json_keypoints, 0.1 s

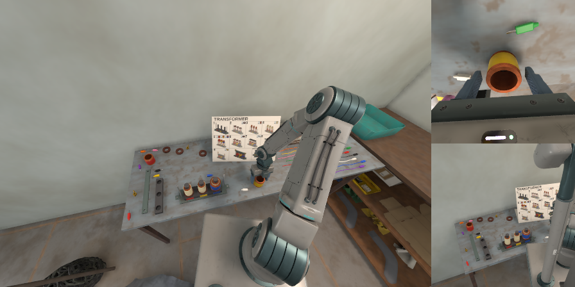R 417 -56 44, -16 -6 -99, 32 -95 0, 78. Base. Head 6 49. Camera 1 158 811, 66 7 -75, 10 -99 0
{"arm": {"points": [436.1, -48.6, 161.9, 401.3, -9.0, 43.4, 433.1, -102.1, 43.8]}, "base": [0.0, 0.0, 0.000], "head": [0.101, 0.850]}

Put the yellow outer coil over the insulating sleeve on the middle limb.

{"arm": {"points": [436.2, -48.5, 162.7, 406.1, -22.7, 44.3, 428.6, -88.4, 44.6]}, "head": [0.103, 0.851]}
